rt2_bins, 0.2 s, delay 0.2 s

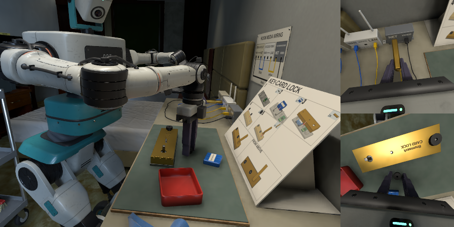R 468 -4 25, 0 0 -100, 15 99 0, 36. L 435 401 104, 55 14 -82, 26 -97 0, 21. Base. Camera 609 -606 344, -32 90 -30, 94 35 4

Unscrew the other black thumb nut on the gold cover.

0 128 128 149 128 128 113 183 128 128 128 128 128 128 232 128 128 128
